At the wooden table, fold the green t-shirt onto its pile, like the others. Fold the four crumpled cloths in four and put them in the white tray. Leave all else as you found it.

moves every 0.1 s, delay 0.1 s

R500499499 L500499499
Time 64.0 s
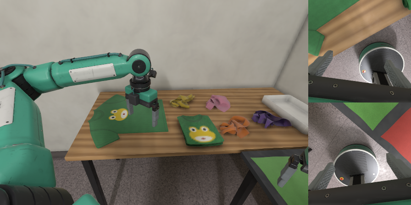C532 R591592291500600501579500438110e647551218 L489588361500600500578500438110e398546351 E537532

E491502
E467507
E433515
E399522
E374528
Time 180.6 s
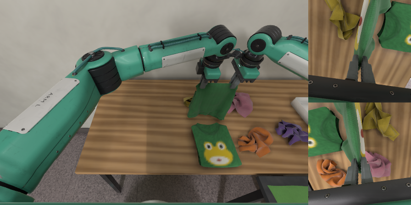C549 R584608367498599514500486599007e644567288 L552608367502599514500514401007e463562331 E500549

hold
hold
hold
hold
hold
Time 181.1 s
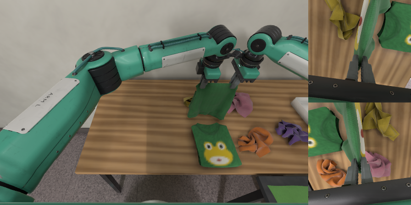C549 R584608367498599514500486599007e644567288 L552608367502599514500514401007e463562331 E500549

hold
hold
hold
R500502498 L499502498
R500505497 L499505497
R500509496 L499509496e503502500
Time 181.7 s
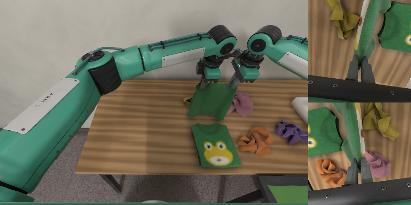C549 R585608367498599514500486599007e644567288 L553608367502599514500514401007e463563331 E500549

R499511495 L499511496
R500512494 L499511495
R500511494 L498511493
R500509492501500500500 L499509492
R499507490 L499508491501500501500
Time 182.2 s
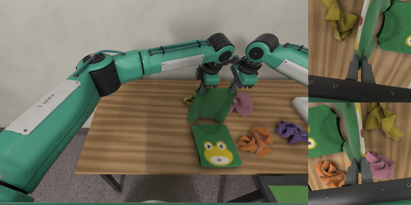C549 R585614365498599514500486599007e645569285 L553614364502599514500514401007e462565331 E500549

R500506488502500500500 L499507489
R500506487 L499506486501500500500
R500505486502500499500 L499505485501500500500
R499505485502500499500 L499504485502500500500
R499504484502500500500 L499504484503499500500
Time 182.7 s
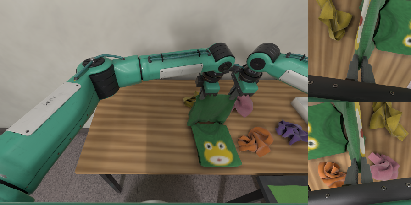C549 R585618359498599517500483599007e648570280 L553618358501599517500517401007e460567331 E500549

R499503484503500500500 L499504483503499500500
R500503483504500500500e508497485 L499503482503500500500
R500503482503500500500e508496485 L499503482503500500500
R500502482503500500500 L499503481503500500500
R499503481504499500500 L499503481503500500500
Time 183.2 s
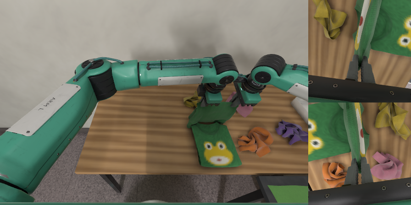C549 R585620350498597522500478597007e652569272 L553620350501597523501523403007e459569331 E500549

R499503481504499500500 L499503481503499500500
R499504481503500500500 L499504480504499500500
R499505481503500500500 L499505481504500500500
R500506481505500500500 L499507481504500500500e504501499
R500508480505500501500 L500508481504500500500e504501499
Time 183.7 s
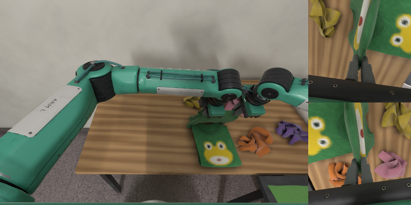C549 R585623341498596529499471596007e656568263 L553623341501596529501529404007e459570331 E500549

R500510480505500501500 L500509480505500500500
R500510480504499500500 L500510480505501500500
R500510480504500500500 L499511480505501499500
R499511481505500501500 L499512480505500499500
R500512481505500501500 L500512480505500500500
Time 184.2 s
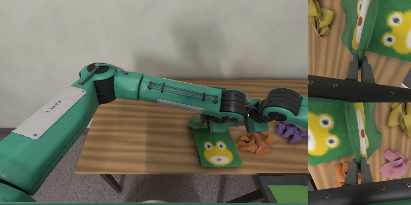C549 R585629331497593537499463593007e659566252 L553629331503593538501538407007e461572330 E500549

R500512481505499501500 L500512481504500500500
R500512481505500500500 L500512482504500500500
R500513482505500500500 L499513482505500499500
R500513482504500500500 L499513482505500499500
R500514482504500501500 L499514483505501500500
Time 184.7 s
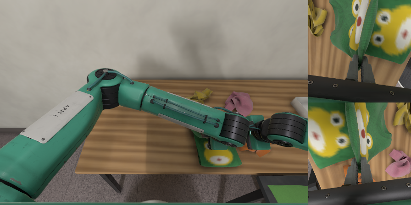C549 R585636322495589545499454589007e660564244 L553636322503589545501545411007e465576329 E500549

R499514483505499501500 L499514483505501500500
R500513484505499501500 L500513484505500500500
R499511484505500500500 L500512484505500499500e511504495
R500511484504500500500 L499512485504500500500
R500512485503500500500 L499511485503500500500
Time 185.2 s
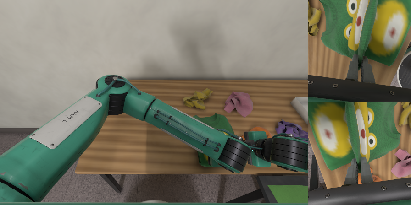C549 R585643314494585553499447585007e661562238 L553644314504585553501553415007e470580326 E500549

R500512485502500501500 L499511485503500499500
R500512485502500501500 L499512485503501499500
R500511486502499500500 L500511485
R500509487503499500500 L499509487502500500500
R500506490 L499506491503500500500
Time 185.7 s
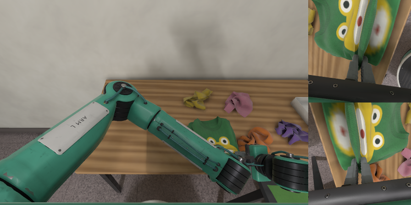C549 R585650307493582556499444583007e661562236 L554650306505582556501556417007e474584323 E500549

R499504493502500501500 L499504493
R499502496 L499501496501500499500
L499500498501500499500
hold
hold
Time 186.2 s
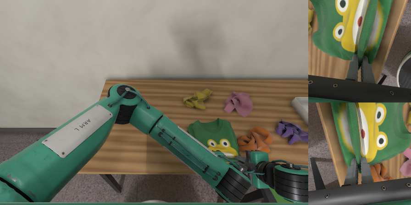C549 R585652305492581558499442581007e661561235 L553652304506581559501559419007e476585322 E500549

hold
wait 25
R499499499499500499507 L499499499499500500507
R499498499499500499521 L499498499498500500521
R499498499499500500500 L499497499498500500500
L499497499498500500500
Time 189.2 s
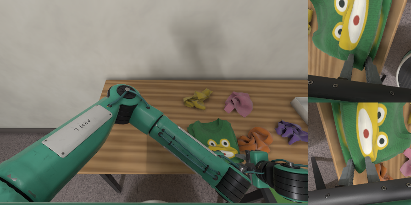C549 R585652305492582557499442582028e661561236 L553652304506582557501557418028e475585323 E500549

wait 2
L499499499
hold
R500499499499500500500
R503498500496500500500 L496498499497501499500
R506496500494499501503 L492497499494501498503
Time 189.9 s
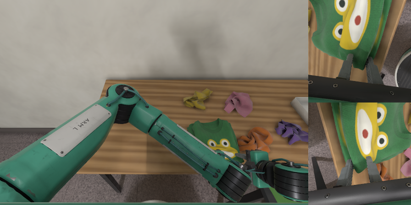C549 R586652305492582556499444583028e661561235 L553651304506583556501556417028e473585323 E500549

R510494500492499502500 L487495501493501497500
R513493501492499501500 L485494500493501497500
R514492500492499501500 L484494499492501498500
R515492499492500500500 L485494498492501499500
R517492499492500500500 L484493498492500500500
